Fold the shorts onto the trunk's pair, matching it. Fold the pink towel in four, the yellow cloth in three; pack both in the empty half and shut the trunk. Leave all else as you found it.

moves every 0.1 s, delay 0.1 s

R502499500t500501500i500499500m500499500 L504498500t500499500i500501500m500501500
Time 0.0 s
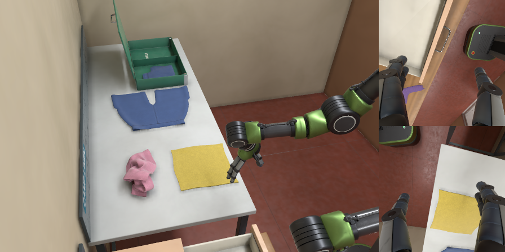C540 R557755483500600500414500449126t500425646i512574647m488574647e626676474 L581723363500600500586500551126t500575645i512426647m488426647e647636366

R497497499501502502500t500509500i500491500m500491500 L501498501501502502500t500491500i500509500m500509500
R491496498503505506500t500512500i500488500m500488500 L497498502502506505500t500488500i500512500m500512500
R485493496504508509500t500511500i500489500m500489500 L493498503502509507500t500489500i500511500m500511500
R483492496505509511500t500510499i500490499m500490499 L491498503503511509500t500489500i500511500m500511500
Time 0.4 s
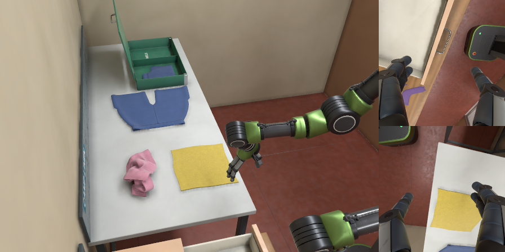C540 R555755483497600502412498452112t500435646i512564647m488564647e626676474 L580723363497600501588502547113t500566646i512436647m488436647e647636366

R482491496505510511500t500511500i500489500m500489500 L490497504503512510500t500489500i500511500m500511500
R481491496505511512500t500511500i500489500m500489500 L490498504503512510500t500489500i500511500m500511500
R481490495505512512500t500512500i500488500m500488500 L490498505503513510500t500489500i500511500m500511500
R481488495505512512500t500511500i500489500m500489500 L489496505503513510500t500489500i500511500m500511500
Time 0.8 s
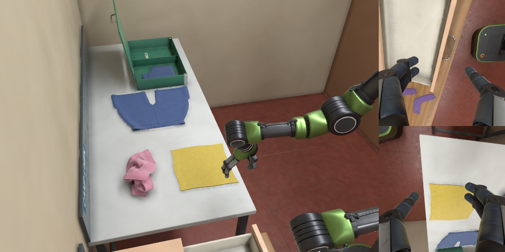C540 R548752482485598509408489463087t500447646i512551647m488551647e625676473 L575722365487599506593510535088t500553646i512448647m488448647e649640367

R481487495505513512500t500511500i500489500m500489500 L490496505502514510500t500489500i500511500m500511500
R481487495504513513500t500504500i500497500m500497500 L490495506502515510500t500497500i500503500m500503500
R481486494504514513500t500516498i500488499m500488499 L491495506502516510500t500485498i500512499m500512499
R482486494504514513500t500504500i500497500m500497500 L490494506502516510500t500498500i500502500m500502500
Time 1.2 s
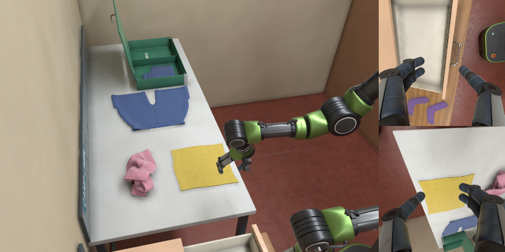C540 R541748481473595518406477476066t500458646i512541647m488541647e625676471 L570722367477597512596520520068t500543646i512458647m488458647e650642368

R483484493503515513500t500516497i500487498m500487498 L491494507502516510500t500485497i500512498m500512498
R484484493503515513500t500496500i500502500m500502500 L491494507502516510500t500503500i500499500m500499500
R485483493502516513500 L493494507502517510500
R485483493502516514500 L493493507501518510500
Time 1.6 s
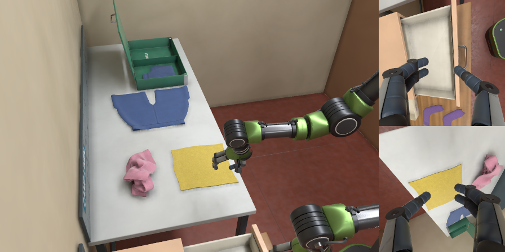C540 R534743479463589528407464491049t500467644i512534646m488534646e624675470 L566720370470593520595531502052t500534645i512466646m488466646e651645369

R486482492501517514500t500496501 L494493507501518510500
R487482492501517513500 L494493507500518510500
R488481491500517513500 L495492506500518510500
R489481490499517513500 L496492506500519509500
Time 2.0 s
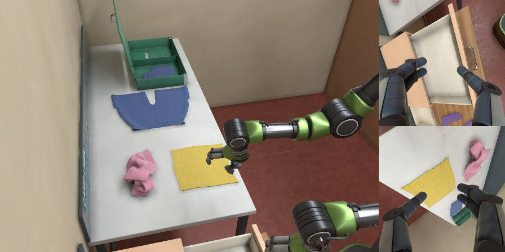C540 R529738477457583536413452506059t500461645i512538646m488538646e624675468 L564718372465590527590540485059t500539645i512463646m488463646e653648370

R490481490499518513500 L498492507500520509500
R491481489498519513500 L498492507499520509500
R493481489497519512500 L499491507498520509500
R494482488497519512500 L500491506498520508500
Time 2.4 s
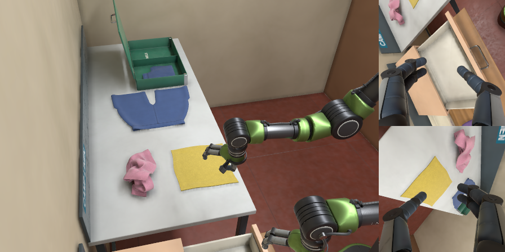C540 R525732474454576545424440524060t500461646i512538646m488538646e623674466 L562716374463586535580549465060t500539645i512462646m488462646e655650370

R496482487496519511500 L502492506498520508500
R497482487496519511500 L502492505497520508500
R498483486495519511500 L502492505497520507500
R499484485494519511500 L504492504496521507500
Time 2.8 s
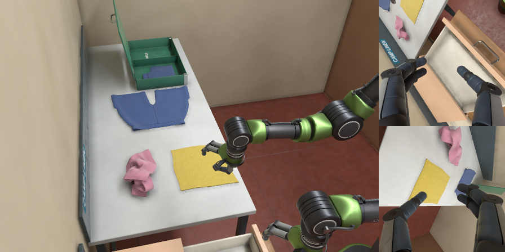C540 R522726470455572553440432542060t500461646i512538646m488538646e623674464 L561713377464583542564555447060t500539645i512462646m488462646e657653371

R500484484494520510500 L504492503496521507500
R502485483493520509500 L505493503495521507500
R503485482492520509500 L506493502495520506500
R503485481492520509500 L507493502495520505500
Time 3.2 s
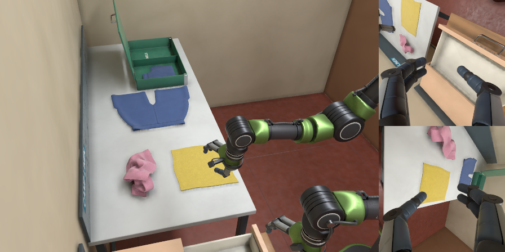C540 R522721464460571558463429561060t500461646i512538646m488538646e623673462 L562710378469583547542556429060t500539645i512462646m488462646e659656372

R504486481491519508500 L508493500494520505500
R504487480491519508500 L508493500494521505500
R505487479490519507500 L509494499493520505500
R506488477490519507500 L509494498493520504500
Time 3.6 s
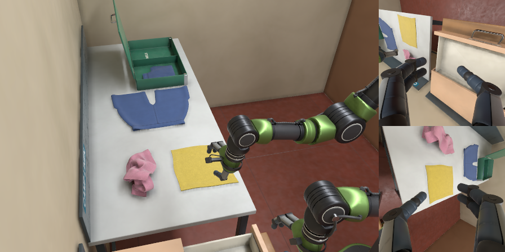C540 R523716458467573559486434574060t500461646i512538646m488538646e623673460 L564709379476584548520553417060t500539645i512462646m488462646e661658373

R506488476489519506500 L509493497493519504500
R507489475489519505500 L509494496492519504500
R507489475488518505500 L509494496492519503500
R508489475488518504500 L510494495491519503500
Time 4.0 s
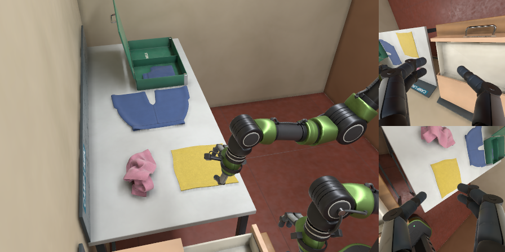C540 R525713450475579556508443582060t500461646i512538646m488538646e622672458 L567707377482587545498546411060t500539645i512462646m488462646e663661374

R508489474488517504500 L510493494491519503500
R509489473487517503500 L510494493491518503500
R509490472487517503500 L510494493491517502500
R509490471487516502500 L509493492491517501500
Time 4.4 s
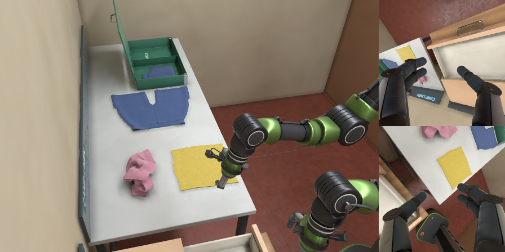C540 R526710442481584550525455586060t500461646i512538646m488538646e622672456 L569705376488591540479537410060t500539645i512462646m488462646e665663375

R509490471487516501500 L510493492490517501500
R509489470487515501500 L510493491490516501500
R509489471486515501500 L510494490490515501500
R509489470486514500500 L509493490490515501500
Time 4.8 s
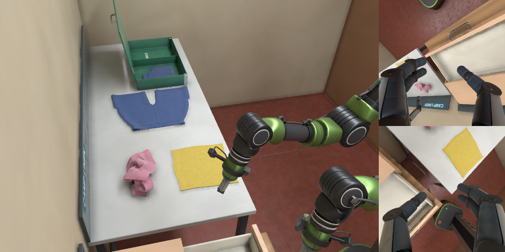C540 R529707431489592538544470585060t500461646i512538646m488538646e622672454 L573703372494595530459525413060t500539645i512462646m488462646e667665376

R509489471487514500500 L509493489490515501500
R509488470487513499500 L509492490490514501500
R509488471487513499500 L508492489490513500500
R509487471487512499500 L508492489490513500500
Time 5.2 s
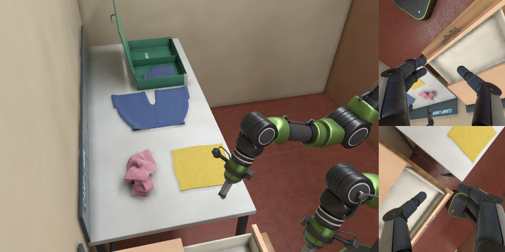C540 R532703420494597525558483580060t500461646i512538646m488538646e623671452 L575701369498598520444515419060t500539645i512462646m488462646e670667376

R509488472487512498500 L508492489490512500500
R509487472487511498500 L508492490490512500500
R509487473487510498500 L508491490490511500500
R509487474488510498500 L507491490491511499500
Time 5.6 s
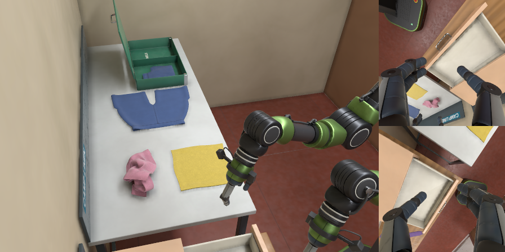C540 R534700412498599512567492574060t500461646i512538646m488538646e623671451 L577699365500600509434507425060t500539645i512462646m488462646e671669377

R507490479491507498500 L506493492493508499500
hold
R503497495498502500500 L503498498498502500500
R502499499 L502499499
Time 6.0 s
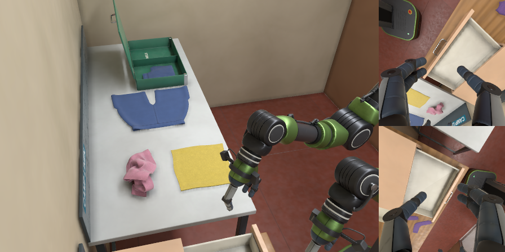C540 R536697404501600501573499568060t500461646i512538646m488538646e623670450 L579696362501600500426501432060t500539645i512462646m488462646e673670377

hold
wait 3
R503498500 L503499500
hold
hold
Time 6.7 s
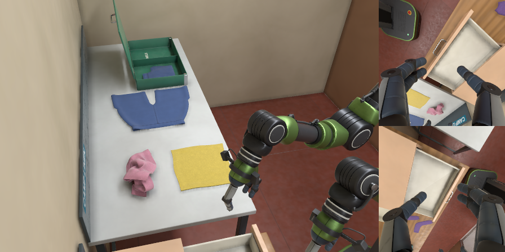C540 R536697404500600500574499567060t500461646i512538646m488538646e623671450 L579696362501600500426501433060t500539645i512462646m488462646e673670377

hold
hold
L502499499 B500497498
B501489493
B502478486
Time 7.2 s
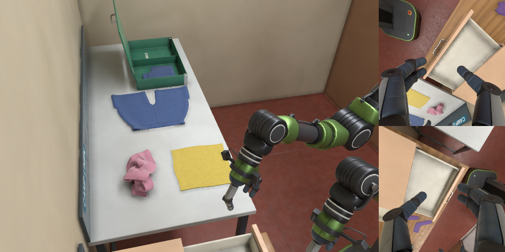C540 R536696404500600500574499567060t500461646i512538646m488538646e623671450 L579696362501600500426501433060t500539645i512462646m488462646e673670377

B502467478
B502458472
R498501507 B502450466
B503444463
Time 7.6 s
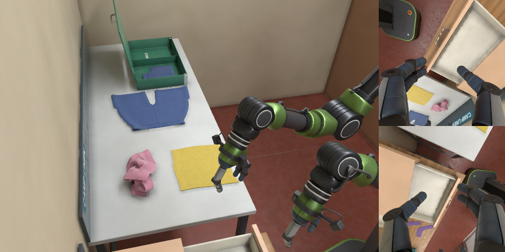C540 R528696423500600501578499563060t500461646i512538646m488538646e617671466 L569696379501600500422501437060t500539645i512462646m488462646e663670390

B503440460
B503439460
B502440460
B502443462
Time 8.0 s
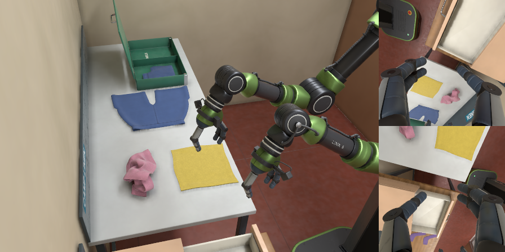C540 R516697461501600500584499555060t500461646i512538646m488538646e608671497 L552696413501600500417501445060t500539645i512462646m488462646e645670417

B502448465
B502456470
B502465476
B502475483
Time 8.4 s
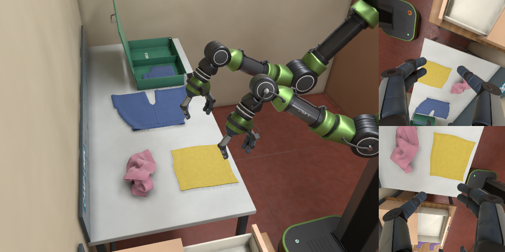C540 R508697506501600500589500545060t500461646i512538646m488538646e604671526 L538696454501600499411501455060t500539645i512462646m488462646e633670443

B501486491
B501494497
B503495500
B506489501
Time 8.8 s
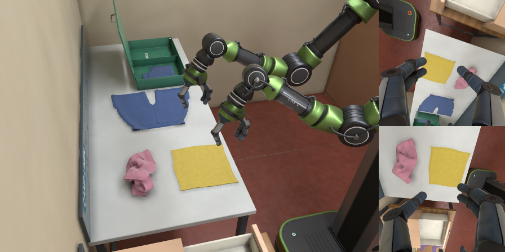C540 R506697519501600500591500542060t500461646i512538646m488538646e603671536 L534696466501600499409501458060t500539645i512462646m488462646e629670452

B508482501
B511475500
B514469500
B517463500
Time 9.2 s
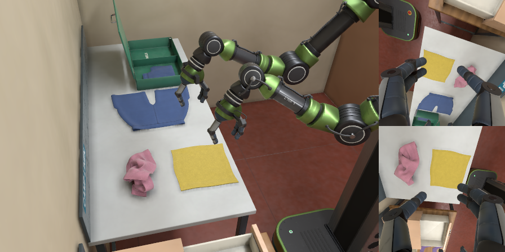C540 R502696522500600501591499542060t500461646i512538646m488538646e598671542 L530696469501600500409501458060t500539645i512462646m488462646e624670457

B520458500
B522454500
B524450501
B525445501
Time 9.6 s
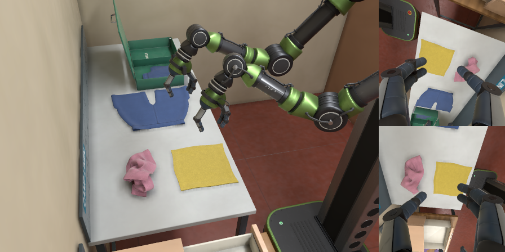C540 R490696538500600500591500542060t500461646i512538646m488538646e587671556 L519696485501600500409501458060t500539645i512462646m488462646e613670472

B527441501
B528438500
B530437500
B530435500
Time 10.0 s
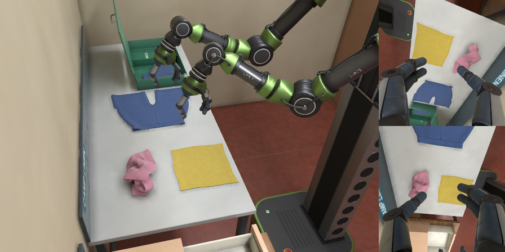C540 R474696558500600500591499542060t500461646i512538646m488538646e570671576 L503696505501600500410501457060t500539645i512462646m488462646e597670492

B531434501
B531433501
B531433501
B530434500
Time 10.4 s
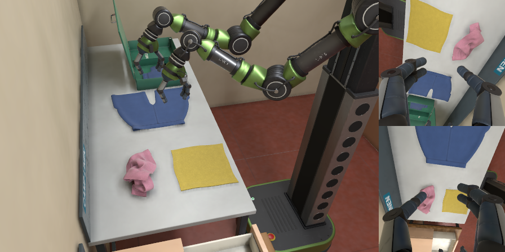C540 R455697581501600500590499543060t500461646i512538646m488538646e552671600 L484696529501600500410501457060t500539645i512462646m488462646e578670516

B530436500
B529438500
B527441501
B526444501
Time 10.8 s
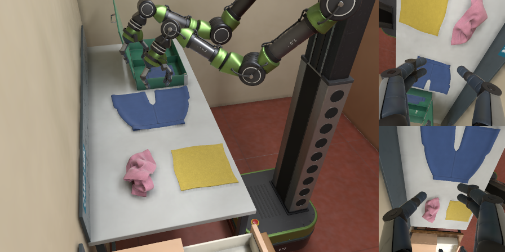C540 R437697604501600500590499543060t500461646i512538646m488538646e534671623 L466696552501600500410501457060t500539645i512462646m488462646e560670539

B524448501
B522452500
B520458500
B518463500
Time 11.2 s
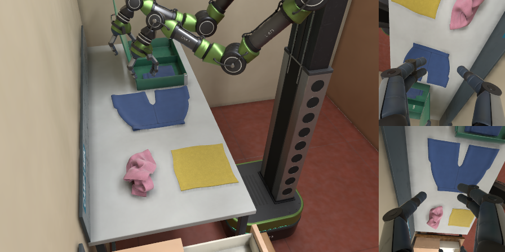C540 R424697621501600500590499543060t500461646i512538646m488538646e519671641 L452696568501600500410501457060t500539645i512462646m488462646e546670557

B515468500
B512473500
B509480500
B506487501
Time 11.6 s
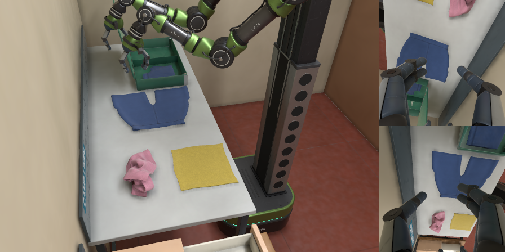C540 R413697635501600500590499543060t500461646i512538646m488538646e509671653 L441696582501600500410501457060t500539645i512462646m488462646e536670569

B503493500
hold
hold
hold
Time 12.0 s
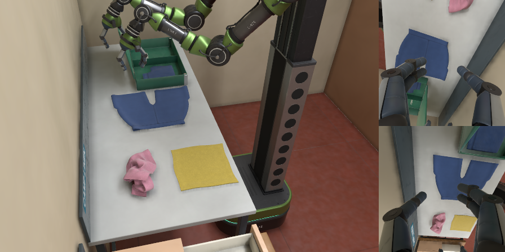C540 R410697638501600500590499543060t500461646i512538646m488538646e507671656 L439696585501600500410501457060t500539645i512462646m488462646e534670572

hold
hold
hold
R501502500e498502499 L501503500e499502500
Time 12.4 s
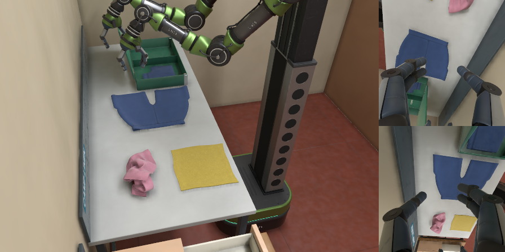C540 R411696637501600500590499543060t500461646i512538646m488538646e507671656 L439696585501600500410501457060t500539645i512462646m488462646e533670572

R502507499e498507499 L502507499e499507500
R503513498e498514499 L503514498e499514500
R502520498e498520499 L502520498e498520500
R502525499e499524500 L501526499e499524500
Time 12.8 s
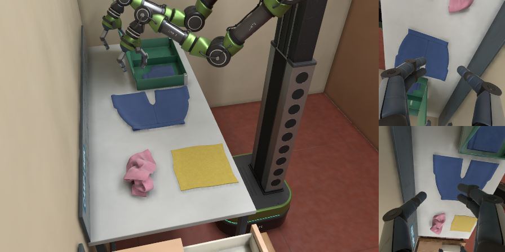C540 R411699638501600500590499543060t500461646i512538646m488538646e507673656 L439699585501600500410501457060t500539645i512462646m488462646e534672572

R501531500e500526500 L501531499e499526499
R501531500e500526500 L501531500e500526499
R501529500e499526500 L502529500e500526500
R502526499e498525500 L502526500e499526500
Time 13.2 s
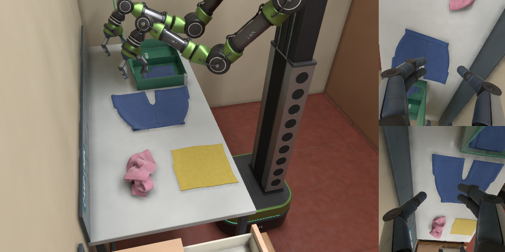C540 R411709637501600500590499543060t500461646i512538646m488538646e507682657 L439709585501600500410501457060t500539645i512462646m488462646e534681572

R502525499e498525500 L502526499e498525500
R502524499e498525499 L501525499e498525500
R501525499e498525500 L501525499e498525500
R501524499e498525500 L501524499e498525500
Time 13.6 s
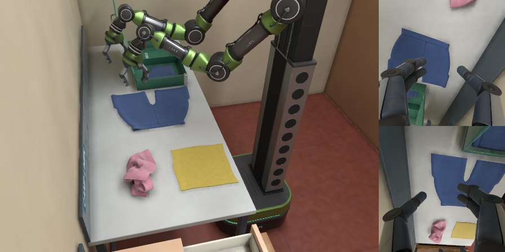C540 R411718637501600500590499543060t500461646i512538646m488538646e507691657 L439718585501600500410501457060t500539645i512462646m488462646e534690572

R501525499e498525500 L501525499e498525500
R501526500e498525500 L501526499e498525500
R501525500e498525500 L502525500e498525500
R501525500e498525500 L502525500e498525500
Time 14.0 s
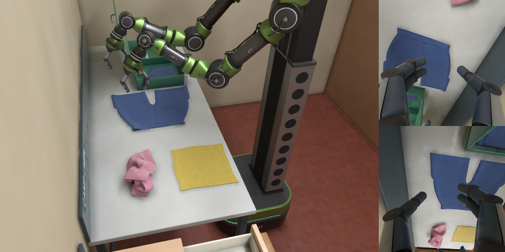C540 R411727637501600500590499543060t500461646i512538646m488538646e507700656 L439727585501600500410501457060t500539645i512462646m488462646e534699572

R502524499e498525500 L502525500e498525500
R502525499e499525500 L501526499e499525500
R502525499e499525500 L501525499e498525500
R501525499e498525500 L501526499e498525500
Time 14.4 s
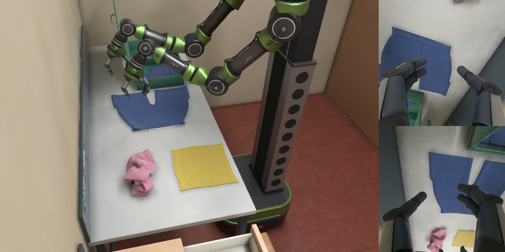C540 R411736637501600500590499543060t500461646i512538646m488538646e507709656 L439736585501600500410501457060t500539645i512462646m488462646e534708572

R501525500e498525500 L501525499e498526500
R501525500e498525500 L501525500e498526500
R501523500e498525500 L501523500e498525500
R501518499e497523499 L502519500e497524500
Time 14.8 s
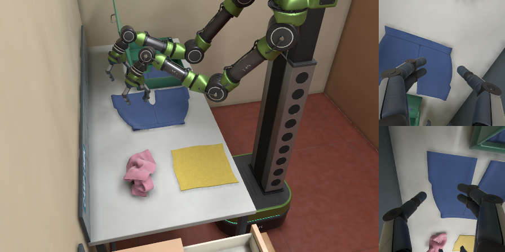C540 R411744637501600500590499543060t500461646i512538646m488538646e507718656 L439743585501600500410501457060t500539645i512462646m488462646e534717572

R501512499e497517499 L502513499e497517500
hold
hold
hold
